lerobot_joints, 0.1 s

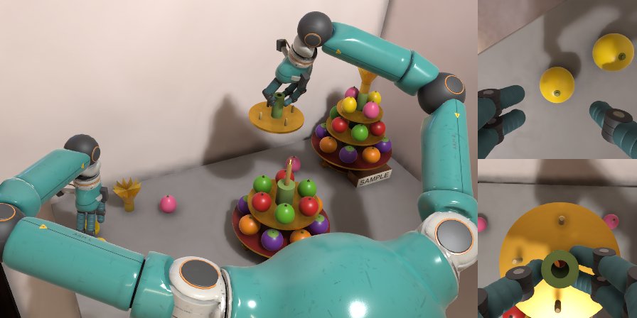R joints 139 57 -73 88 -81 93 -42, 568 -80 355, 37 10 -92, 26 -97 0, 17, tips 0 -17 144, 12 18 146, -12 16 146. L joints 109 94 -87 102 -79 79 10, 493 388 90, 0 0 -100, 93 -37 0, 55, tips 0 36 145, 12 -35 146, -12 -35 146. Torso joints 386. Base. Camera -392 331 967, 75 -25 -61, -27 -96 6
{"right_j1.pos": 138.8, "right_j2.pos": 57.3, "right_j3.pos": -73.2, "right_j4.pos": 87.9, "right_j5.pos": -80.8, "right_j6.pos": 92.8, "right_j7.pos": -41.5, "right_grip.pos": 13, "right_thumb_x.pos": 0.0, "right_thumb_y.pos": -16.7, "right_thumb_z.pos": 144.5, "right_index_x.pos": 11.5, "right_index_y.pos": 18.0, "right_index_z.pos": 146.3, "right_middle_x.pos": -11.5, "right_middle_y.pos": 16.4, "right_middle_z.pos": 145.6, "left_j1.pos": 109.1, "left_j2.pos": 93.8, "left_j3.pos": -87.3, "left_j4.pos": 102.3, "left_j5.pos": -78.7, "left_j6.pos": 78.9, "left_j7.pos": 9.7, "left_grip.pos": 43, "left_thumb_x.pos": 0.0, "left_thumb_y.pos": 36.3, "left_thumb_z.pos": 145.2, "left_index_x.pos": 11.5, "left_index_y.pos": -35.5, "left_index_z.pos": 146.4, "left_middle_x.pos": -11.5, "left_middle_y.pos": -35.2, "left_middle_z.pos": 146.4, "t1.pos": 386.3, "forward.pos": 0.0, "left.pos": 0.0, "turn_left.pos": 0.0}

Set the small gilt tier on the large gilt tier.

{"right_j1.pos": 139.0, "right_j2.pos": 57.8, "right_j3.pos": -73.0, "right_j4.pos": 89.5, "right_j5.pos": -80.5, "right_j6.pos": 93.0, "right_j7.pos": -40.4, "right_grip.pos": 2, "right_thumb_x.pos": 0.0, "right_thumb_y.pos": 11.3, "right_thumb_z.pos": 129.5, "right_index_x.pos": 11.5, "right_index_y.pos": -6.5, "right_index_z.pos": 134.7, "right_middle_x.pos": -11.5, "right_middle_y.pos": -5.0, "right_middle_z.pos": 135.9, "left_j1.pos": 109.2, "left_j2.pos": 93.8, "left_j3.pos": -87.3, "left_j4.pos": 102.5, "left_j5.pos": -78.7, "left_j6.pos": 78.9, "left_j7.pos": 9.8, "left_grip.pos": 43, "left_thumb_x.pos": 0.0, "left_thumb_y.pos": 35.9, "left_thumb_z.pos": 145.3, "left_index_x.pos": 11.5, "left_index_y.pos": -35.1, "left_index_z.pos": 146.4, "left_middle_x.pos": -11.5, "left_middle_y.pos": -34.9, "left_middle_z.pos": 146.5, "t1.pos": 386.3, "forward.pos": 0.0, "left.pos": 0.0, "turn_left.pos": 0.0}
